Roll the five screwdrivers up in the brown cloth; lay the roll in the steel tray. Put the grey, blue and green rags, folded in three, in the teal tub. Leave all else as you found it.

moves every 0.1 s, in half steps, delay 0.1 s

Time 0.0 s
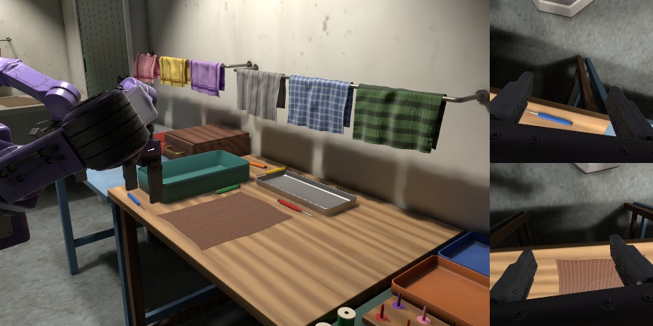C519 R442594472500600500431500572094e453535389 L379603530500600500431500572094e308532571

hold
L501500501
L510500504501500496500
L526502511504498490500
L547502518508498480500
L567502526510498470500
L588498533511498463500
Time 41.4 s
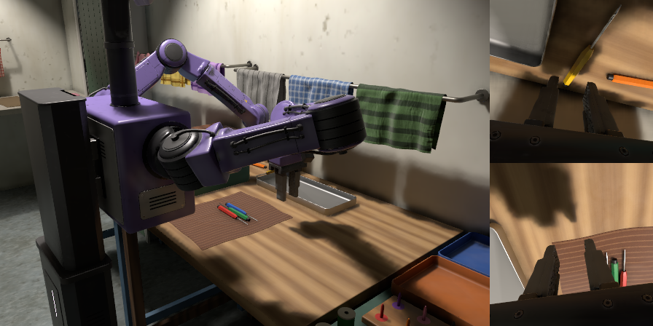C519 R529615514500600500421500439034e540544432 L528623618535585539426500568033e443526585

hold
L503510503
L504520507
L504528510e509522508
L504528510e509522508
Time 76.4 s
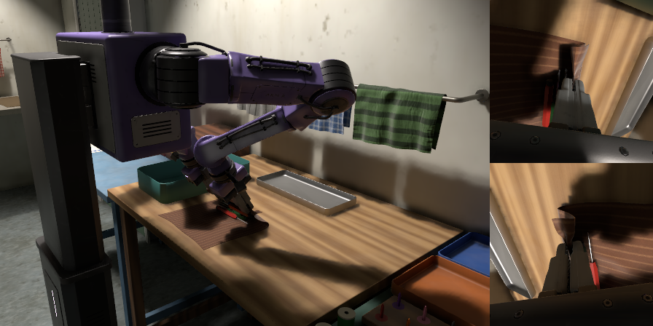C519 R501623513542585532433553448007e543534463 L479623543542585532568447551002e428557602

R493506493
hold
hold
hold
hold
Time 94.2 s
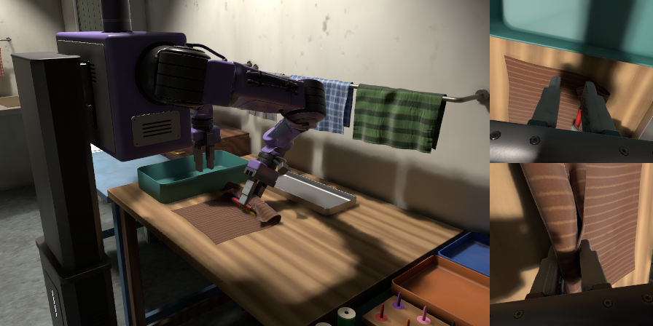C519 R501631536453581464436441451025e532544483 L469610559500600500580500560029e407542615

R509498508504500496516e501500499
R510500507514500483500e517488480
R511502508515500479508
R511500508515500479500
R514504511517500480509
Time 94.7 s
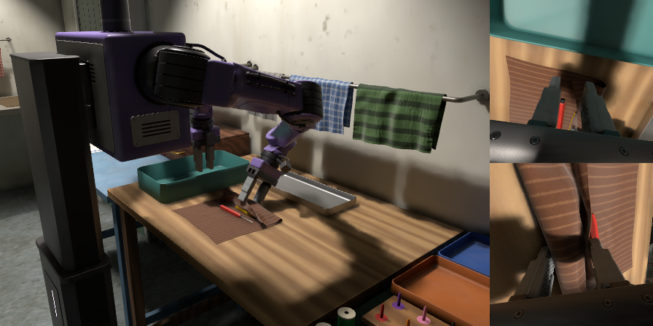C519 R502630537455582465435443450050e532544483 L469609558501600500580500560029e407542615

R511504508517500480500
R513506510517500480509
R513504510515500479500
R513506513517500480508
R510502510517500480500
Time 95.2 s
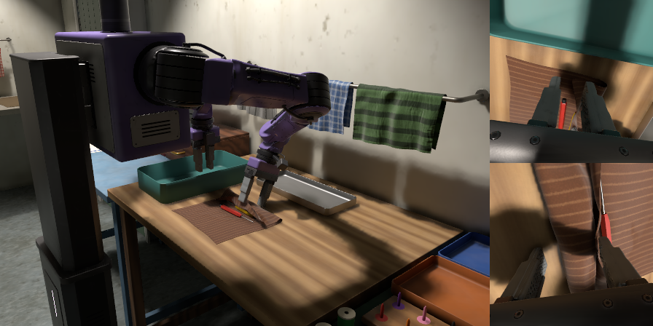C519 R505630539469592476427460444068e535540480 L469610558501600500580500560029e407542615

R509500508517500480509e510484487
R506490506515500479500e510480487
R504486504514500480497
R503472500514500483500
R503460497511500486500
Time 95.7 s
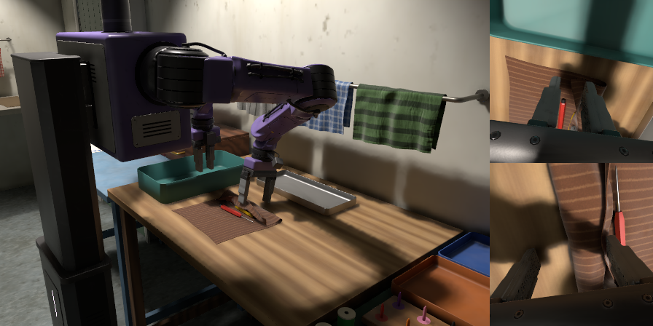C519 R507629541484598488422480441082e538535478 L469610559500600500580500560029e407542615

R501444493510500487500
R501436490508500489500e511452480
R500450492506500491500e510466479
R501474496504500496497e504486490
R499494499
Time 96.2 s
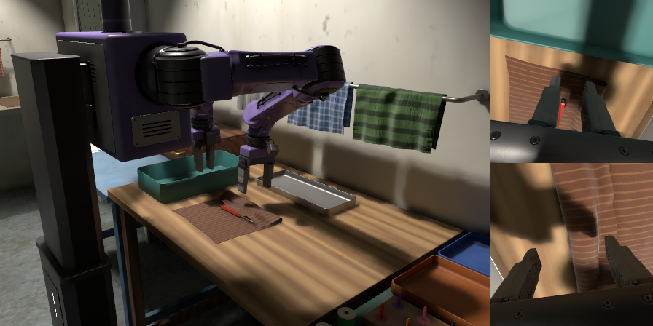C519 R507618540494600496421493440082e540525473 L469610559500600500580500560029e407542615

hold
hold
R500500500
hold
hold
R486496461500500497497 L487504473
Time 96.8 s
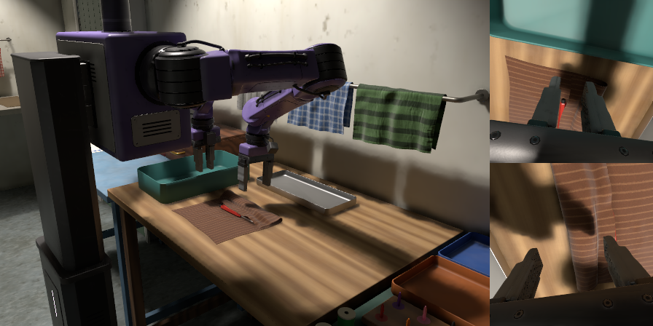C519 R507617539495600496421493440079e540525473 L469610559500600500580500560029e407542615

R471494424501500496500e515480453 L476510445500500500503e523518491
R458492400504500493497e518478439 L467516425e532526487
R455494397506500494500e515484442 L468518424e534528486
R453496406504500496497e511488452 L474522429e539526483
R453500414503500497500e508492463 L480526438e539528480
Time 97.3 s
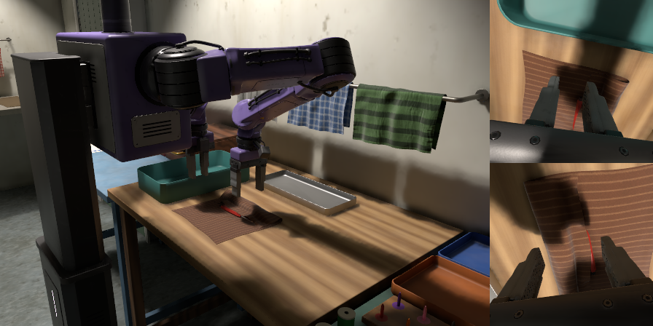C519 R501616525498600499420498440074e543521464 L464612548500600500580500560032e412545613

R450506423500500497497e505500475 L484528445e538530479
R449510424e504506482 L488530449e537528477
R449516430500500500497e503514489 L491536452e532532476
R451520435e501520496 L494540455e530536473
R457526449500500500497e500526506 L497548460e524538473
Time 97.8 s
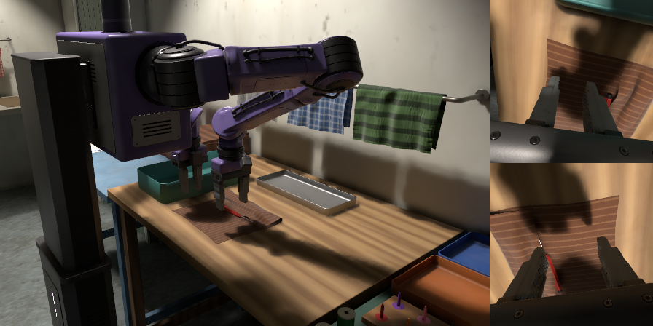C519 R490618507500600500420500440065e544522457 L460619535500600500580500560032e420552608

R466532463e499530513 L501548467500500500500e520536474
R473540476500498500497e497536514 L501534479
R480544483e496536516 L501516490
R487532490499500501497e497528509
hold
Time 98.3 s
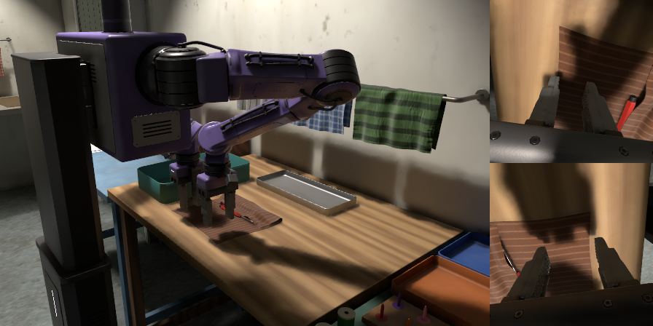C519 R482626498500600500421500439056e544530460 L460627529500600500580500561032e424558603

R500504500500500500497
R500500500 L500500500
R500500500500500500497
hold
R500500500500500500497
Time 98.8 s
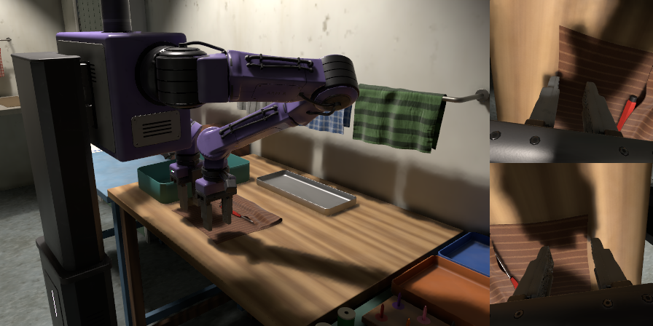C519 R482627498500600500420500439050e544530460 L460627529500600500580500561032e424558603

hold
R500500500500500500497
hold
R500500500500500500497
hold
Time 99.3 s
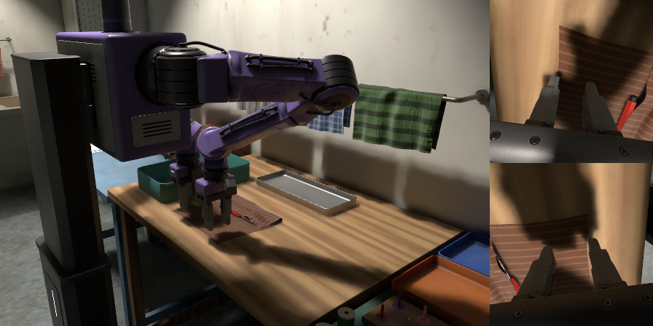C519 R482627498500600500420500439044e544530460 L460627529500600500580500561032e424558603

R500500500500500500497
hold
R500500500500500500495
R499510499 L500510500
R499520499 L501520501
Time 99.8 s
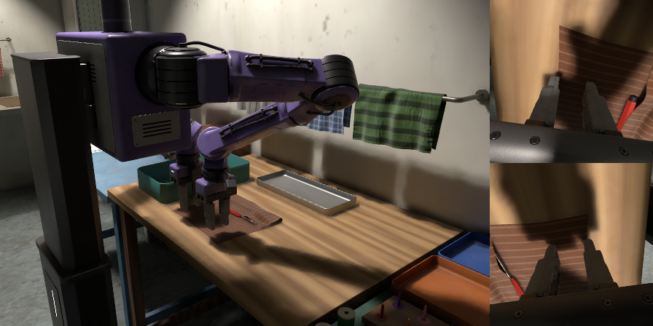C519 R482627498500600500421500439033e544530460 L460627529500600500580500561032e424558603

R497526497 L501526501
R499524499 L500526500
R499520499 L500522500
R500518500 L500518500
R500514500 L500514500e493510496
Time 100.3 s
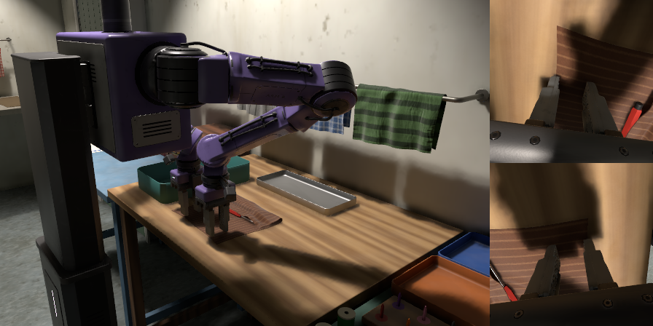C519 R481632498500600500421500439033e543534461 L461632529500600500580500561032e424560602

R500512500 L500512500
R500508500
hold
R500502500 L500502500500500500497
hold
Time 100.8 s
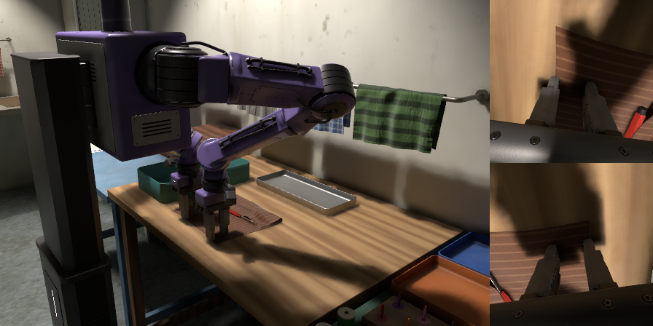C519 R481634498500600500421500439032e543535462 L461634529500600500580500561032e423561602

hold
hold
hold
R501502501500500500495 L501502501500500500497
R503502503 L503502503500500500495
R504502504 L504502504500500500496
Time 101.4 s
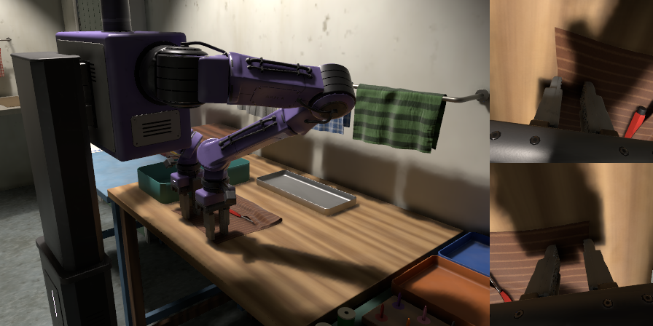C519 R481634498500600500421500439032e543535462 L461634529500600500580500560026e423561602

R504502504500500500495 L504502504500500500495
R507502504 L504502504
R507502504500500500495 L504502504501500499495
L506502506
R506502503501500499495 L504502504500500500496
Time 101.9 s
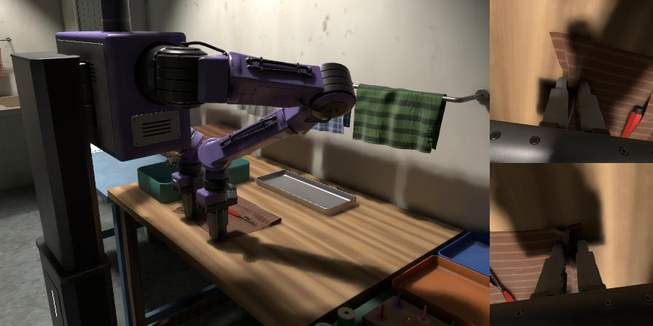C519 R482634498500600500421500439018e543534462 L461634529500600500580500560015e423561602

R506502503 L504502504
R506502503500500500496 L504502504500500500497
R506502503 L504502504
R507502504500500500497e499502499 L504502504500500500497
Re500506494 L504502504
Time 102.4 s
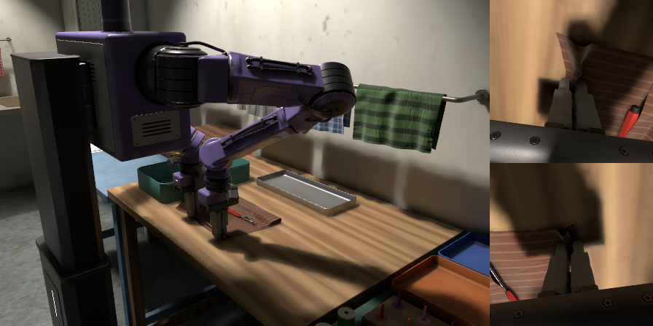C519 R483634499500600500421500439003e543534461 L462634530500600500580500560007e423561602

R504502504500502500497 L504502504
R504502504 L504502504
R506502503 L504502504
R506502503499500499505 L503502506
hold
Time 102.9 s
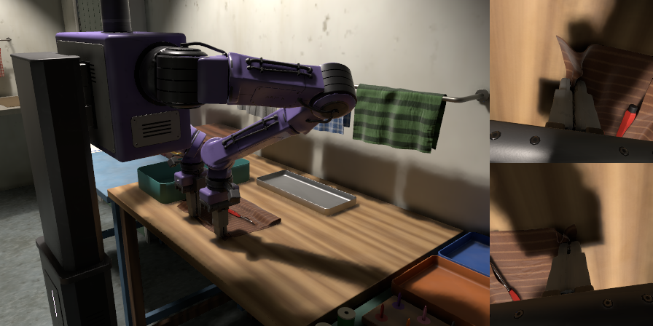C519 R484634500500600500420500440002e543534461 L463634530500600499580500560007e423561602

R501502501
hold
hold
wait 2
R501490501 L501490501
R504476501 L503476503
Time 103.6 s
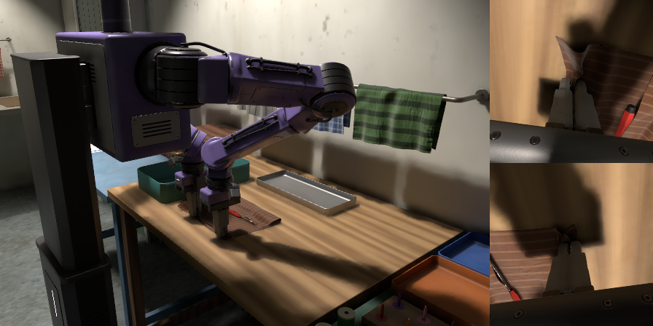C519 R484634500500600499420500439003e543534461 L463634531500600500580500560007e423560603

R506466503 L503466503e504486504
R507462504 L504462504e503486506
R506464506 L504464504
R507464507500500500500 L507464507
R510466507 L510466507
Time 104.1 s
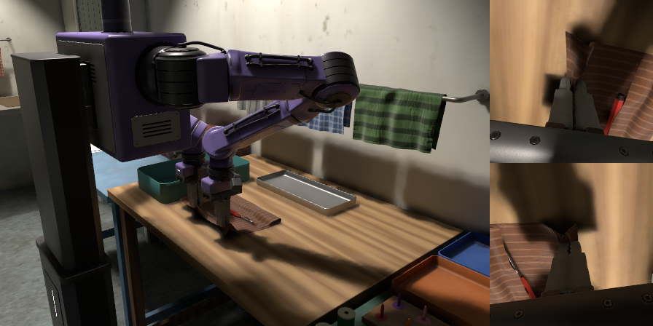C519 R485626501500600500420500439003e544527460 L464626532500600500580500560007e424556604

R511466508 L511466508
R513468510e501478487 L513468510
R514468511e503480483 L514468511e504482504
R516468513 L516468513e504482504
R516468513 L516468513e504482504
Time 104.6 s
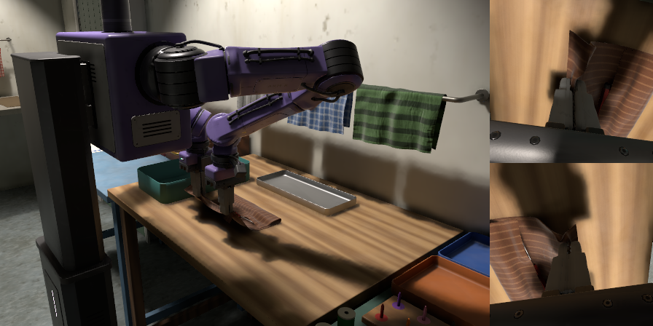C519 R488619503500600500420500440003e544523457 L467619534500600500580500560007e425552606

R517470511 L516470513e504482504
R517472511 L517470514e504482504
R517472514 L517472514e504482504
R518472515 L518472515e504482504
R518472515 L518472515e503484503
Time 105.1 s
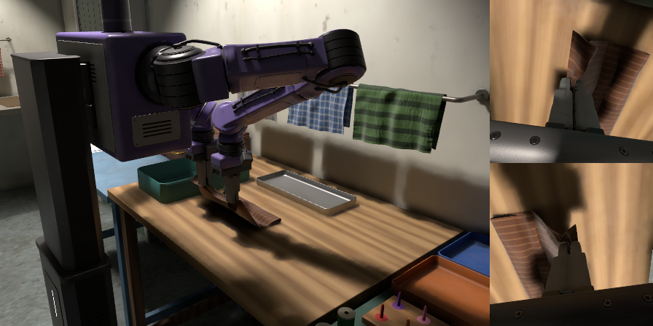C519 R492612506500600500420500439003e544517454 L471612537500600500580500560007e426547607

R520474514 L518474515
R513482510 L513482510
hold
L500498500
hold
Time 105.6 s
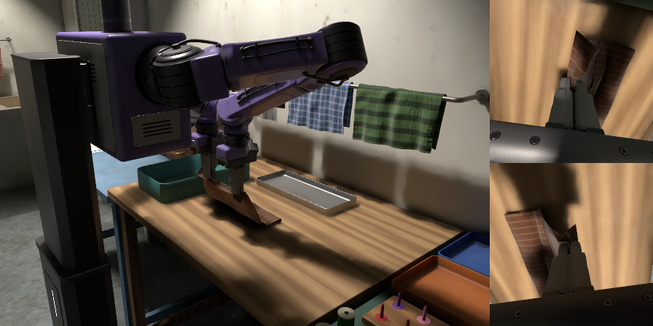C519 R495608508500600500420500440003e544515452 L474608539500600500580500560007e426545608

hold
R506492503 L504492504
R510486507 L510486507
R514482511 L514482511
R514482511 L516482513
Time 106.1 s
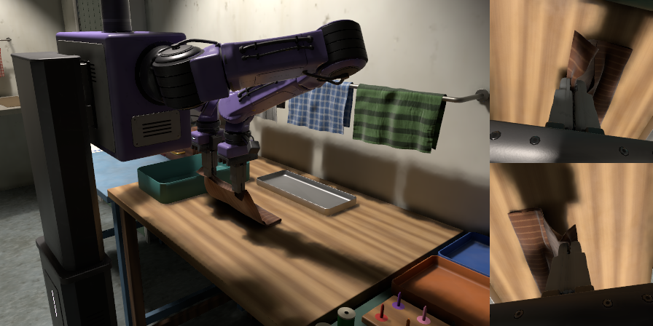C519 R496606509500600500420500439003e544513452 L475606540500600500580500560007e427544608

R516480513 L516482513
R514480511 L514480511
R514482511 L514480511
R513482510 L513482510
R510488507 L509488508
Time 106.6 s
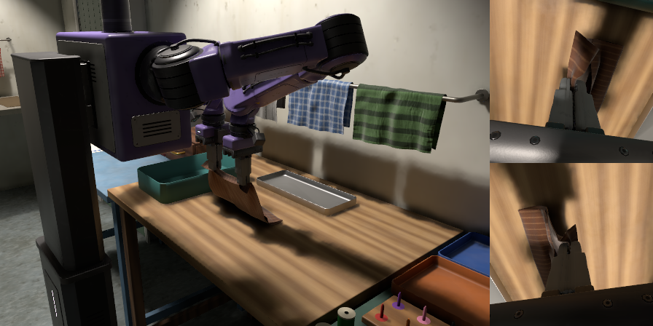C519 R499603511500600500420500439003e544511451 L478603542500600500580500560007e427541609

L504494504
hold
hold
hold
hold
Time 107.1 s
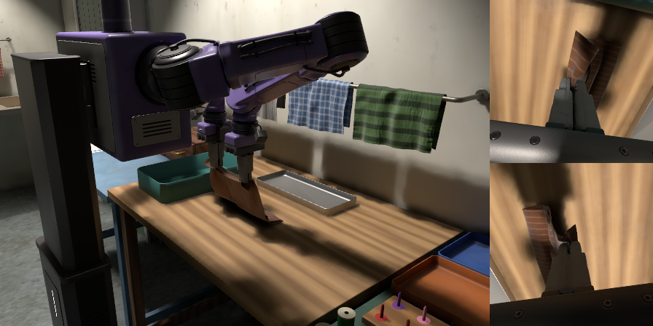C519 R500602512500600500420500440003e543510450 L479602543500600500580500560007e427540609

hold
hold
R504494504 L504494504e501500499
R510490507 L510490507e501500499
R514486511 L514486511e501498499
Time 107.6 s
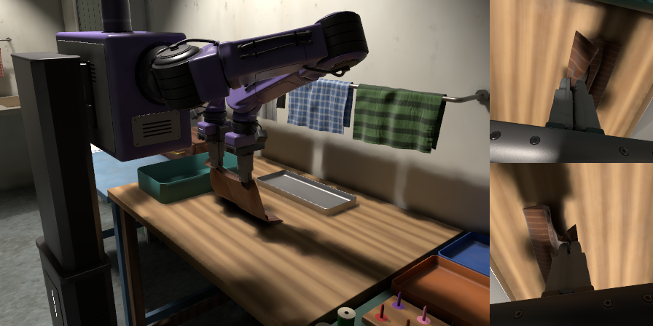C519 R500601512500600500420500439003e543510450 L480601543500600500580500560007e427540609

R516486513 L514486511
R516486513 L514486511
R514486511 L514486511
R514486511 L514486511
R514486511 L514486511
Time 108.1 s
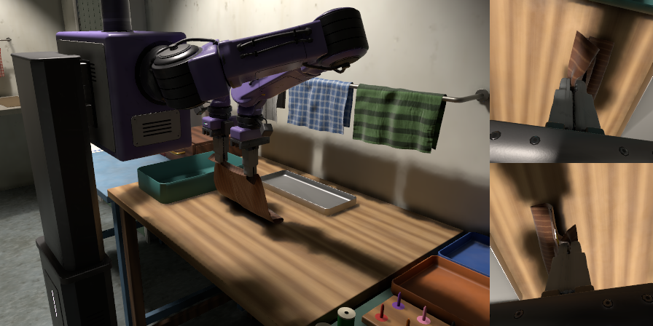C519 R504598515500600500420500439003e543508450 L483598546500600500580500560007e427539609

R514486511e500500494 L514486511
R513486510 L513486510
L509490508
hold
R501500501
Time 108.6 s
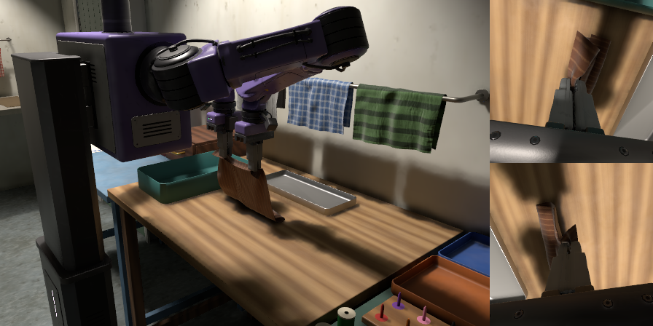C519 R506595517500600500420500439003e543508449 L486595548500600500580500560007e428537609

hold
R500500500
hold
hold
R503494503 L503494503
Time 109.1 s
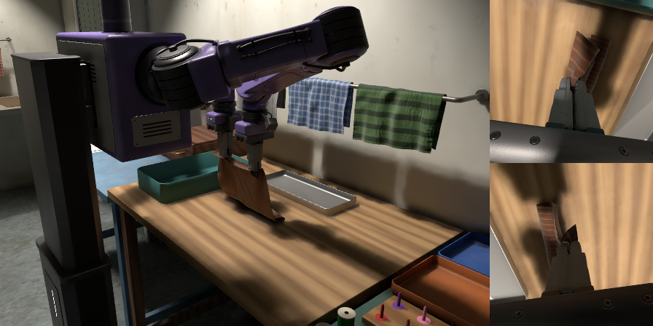C519 R507595517500600500420500439003e543508449 L486595548500600500580500560007e428537609

R509488506 L507488504
R510482507 L510482507
R510482507 L511482508
R510482507 L511482508
R511482508 L509482508
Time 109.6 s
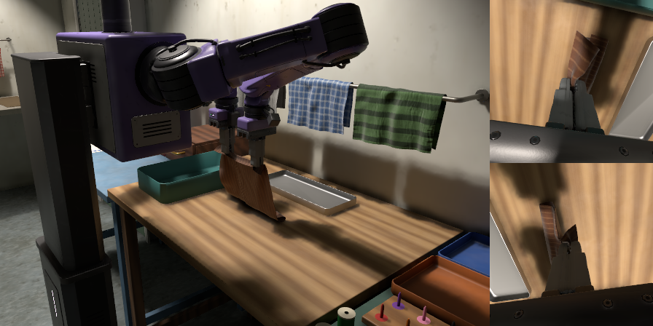C519 R508592518500600500420500439003e542506448 L488592549500600500580500560007e428535609

R511482508 L509482508e501496499
R509484508 L509484508
R506490506 L506490506
hold
hold
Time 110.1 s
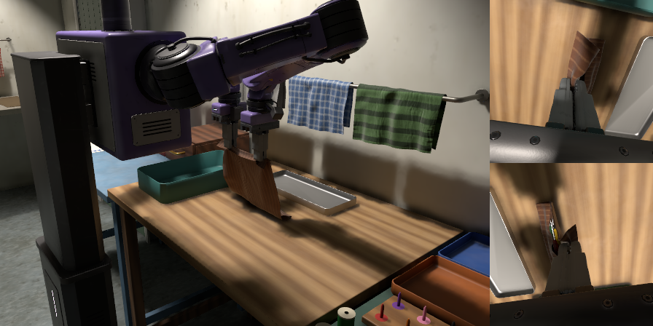C519 R510589520500600500420500439003e542504448 L489589551500600500580500560007e429534609

hold
hold
hold
hold
hold
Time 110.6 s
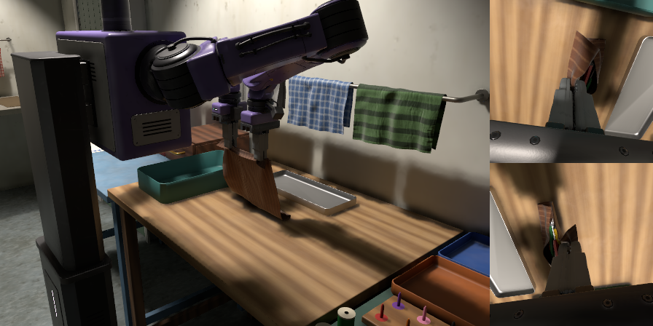C519 R510589520500600500420500439003e542504448 L489589551500600500580500560007e429534609

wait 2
R516500513e501510501 L516500513
R534500525 L534502525
R547502535 L547502535
R550504538 L550504538
R548508539 L547508538
R547510538 L546510536e517512489
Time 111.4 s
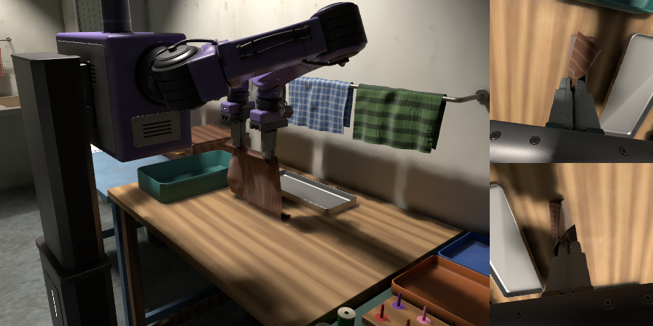C519 R517590525500600499420500439003e542506450 L496590556500600499580500560007e430534608

R546514536e504520521 L546514536e517518489
R547516535 L546518536501500499500e520518486
R547520535 L546522536e520516486
R547522535 L545522534e520512486
R543524534 L543524534e517516486
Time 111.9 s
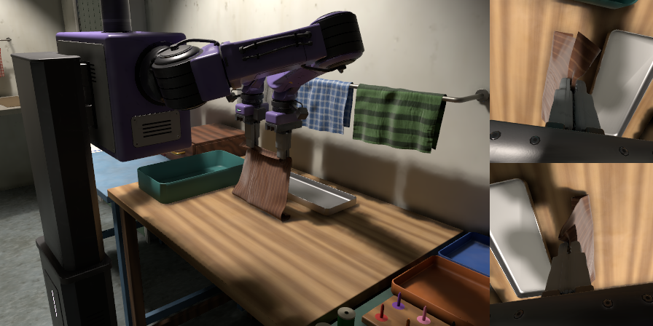C519 R528593533500600499420499439003e543510456 L507593564500600500580500560007e434537606

R540528531 L540526531e518518484
R540532531 L537530531e515522484
R538536529 L538536529
R537540528 L537540528
R536544527 L536544527
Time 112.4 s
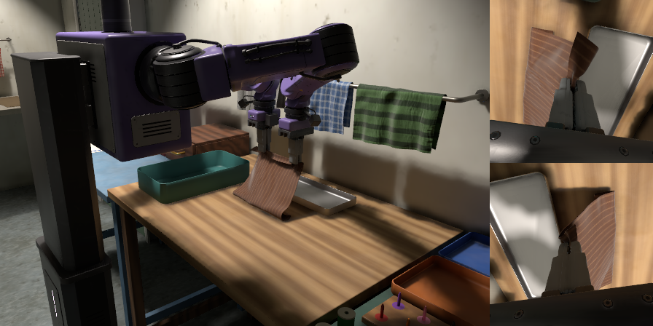C519 R537600541500600499420499439003e543516462 L516599572500600500580500560007e438541602

R531548525 L530548524
R527550521 L526550520
R523550517 L521552518e513528479
R517552514e496538518 L517552514e513530479
R514556511e494542517 L514556511e510530479
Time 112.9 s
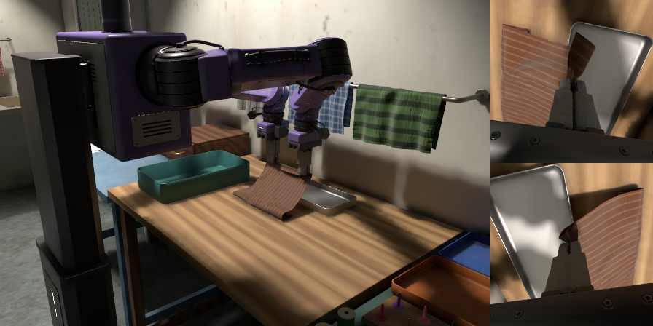C519 R544610546500600499420500439003e542522469 L523610577500600500580500560007e442546597

R511556508 L511554508e507524482
R507540504 L506540506
hold
hold
hold
